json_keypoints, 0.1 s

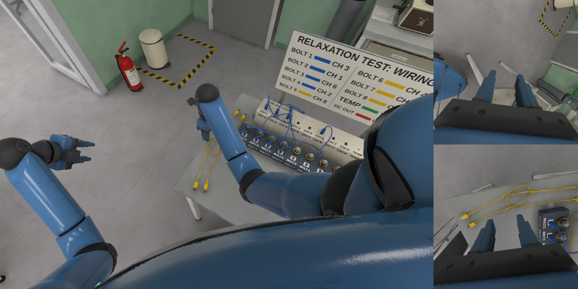R 536 -160 1024, 0 -1 -100, 62 -78 0, 44. L 554 268 1124, 40 -32 -86, 67 -54 51, 40. Base. Head -21 60. Camera 89 -19 1747, 47 -18 -87, -36 -93 0
{"right": {"points": [536.3, -159.2, 1143.7, 515.9, -134.9, 1023.6, 555.8, -184.8, 1023.7]}, "left": {"points": [505.8, 306.4, 1227.2, 574.0, 251.9, 1139.5, 534.0, 284.2, 1108.8]}, "base": [0.0, 0.0, 0.000], "head": [-0.365, 1.051]}

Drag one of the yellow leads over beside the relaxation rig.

{"right": {"points": [538.1, -162.2, 1142.2, 517.5, -137.5, 1022.2, 557.4, -187.4, 1022.1]}, "left": {"points": [507.9, 303.1, 1227.0, 575.9, 248.9, 1139.0, 535.9, 281.3, 1108.5]}, "base": [0.3, -0.6, -0.001], "head": [-0.367, 1.051]}
